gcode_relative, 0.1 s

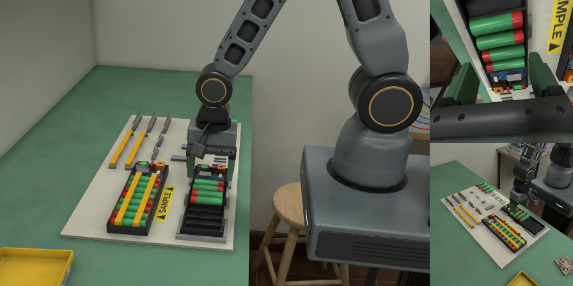R 375 12 70, 1 1 -100, 100 3 1, 70. Base. Camera 291 849 559, 8 -89 -45, -99 -11 5

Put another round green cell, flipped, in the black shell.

G91 G1 X0.0 Y-23.3 Z-0.4 A0.0 B0.0 C0.0 S74.9
